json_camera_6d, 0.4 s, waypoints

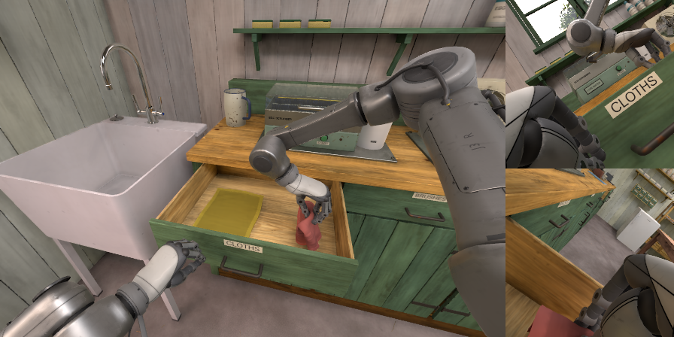R 177 132 613, 16 85 50, 96 -1 -29, 6, tips 16 34 135, 25 54 136, 7 57 136, -11 52 131. L -138 229 531, 35 26 90, -34 93 -14, 0, tips 17 -44 134, 25 -55 135, 7 -54 135, -11 -55 131. Camera 1254, 0 -84 -54
{"right": {"position": [0.177, 0.132, 0.613], "rotation": [0.240, -0.522, 0.819, 0.957, -0.013, -0.289], "gripper": 0.006, "thumb": [0.016, 0.034, 0.135], "index": [0.025, 0.054, 0.136], "middle": [0.007, 0.057, 0.136], "ring": [-0.011, 0.052, 0.131]}, "left": {"position": [-0.138, 0.229, 0.531], "rotation": [0.873, 0.261, -0.413, -0.344, 0.929, -0.140], "gripper": 0.000, "thumb": [0.017, -0.044, 0.134], "index": [0.025, -0.055, 0.135], "middle": [0.007, -0.054, 0.135], "ring": [-0.011, -0.055, 0.131]}}

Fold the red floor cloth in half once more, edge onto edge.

{"right": {"position": [0.160, 0.138, 0.640], "rotation": [0.241, -0.520, 0.819, 0.943, -0.073, -0.323], "gripper": 0.000, "thumb": [0.017, 0.051, 0.130], "index": [0.023, 0.046, 0.133], "middle": [0.006, 0.053, 0.134], "ring": [-0.011, 0.051, 0.132]}, "left": {"position": [-0.138, 0.229, 0.531], "rotation": [0.873, 0.260, -0.413, -0.343, 0.929, -0.140], "gripper": 0.000, "thumb": [0.018, -0.047, 0.133], "index": [0.024, -0.052, 0.134], "middle": [0.007, -0.054, 0.135], "ring": [-0.011, -0.055, 0.131]}}
